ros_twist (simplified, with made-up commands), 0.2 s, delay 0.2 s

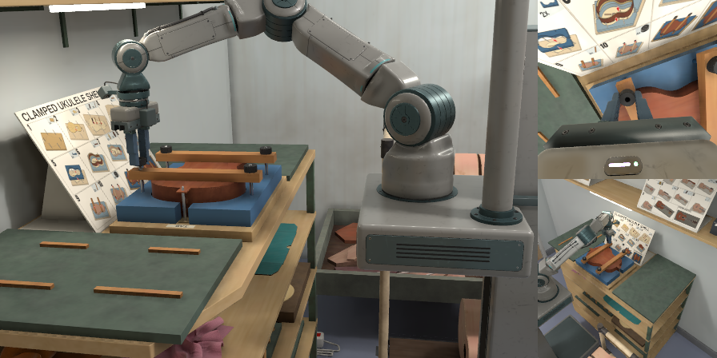R 665 24 1018, 1 0 -100, -26 -97 0, 26. Base. Camera 104 1244 1346, 21 -94 -28, -98 -20 -4

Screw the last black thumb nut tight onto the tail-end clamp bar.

twist: {linear: {x: -0.002, y: -0.002, z: -0.008}, angular: {x: 0.00, y: 0.00, z: 0.00}}
gripper: {position: 0.000}
cmd_vel: {linear: {x: 0.000, y: 0.000}, angular: {z: 0.00}}
